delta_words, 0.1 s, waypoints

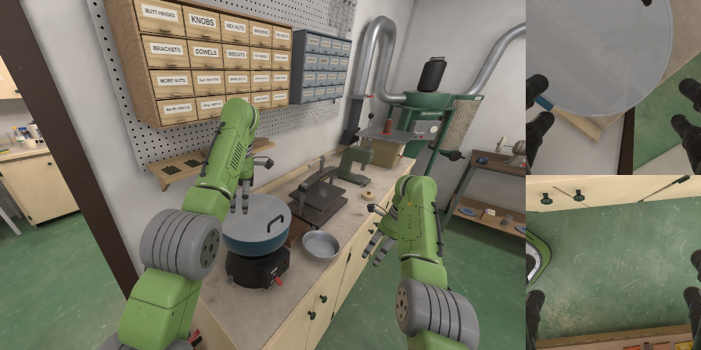R 407 538 505, -6 99 12, 75 -4 66, 126, tips 18 -74 147, 18 74 147, -18 74 147, -18 -74 147. L -64 345 536, -4 99 15, -8 15 -99, 110, tips 18 63 147, 18 -63 147, -18 -63 147, -18 63 147. Camera 730, 0 46 89, 100 0 0

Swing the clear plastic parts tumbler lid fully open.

R right 0 tipaway 0 L right 4 up 1 away 13 tipaway 6 cw 8 tipleft 13 close 14t500494500i500511500m500511500r500489500
